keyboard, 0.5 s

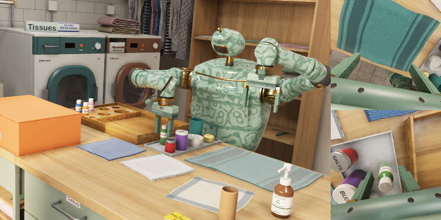R 29 487 1697, 0 100 0, -73 0 68, 56. L 378 310 1528, 0 100 -1, -84 1 54, 110. Base. Camera 545, 2 22 97, 100 -8 0

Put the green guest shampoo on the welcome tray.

R> f1 s1 x3
